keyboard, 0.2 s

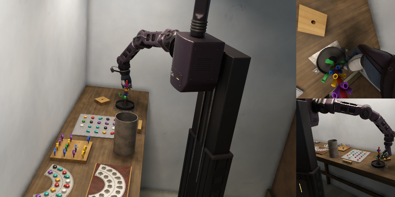R -54 809 1875, 29 73 -62, -5 65 75, 0, tips 12 36 104, 14 44 105, 6 36 58, -9 35 51, -18 34 46. Base. Camera 1740, 4 41 91, 100 -10 0

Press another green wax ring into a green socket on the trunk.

> thumb 0 -9 1 index -1 8 2 middle 0 0 2 ring 0 -1 2 little 0 0 1
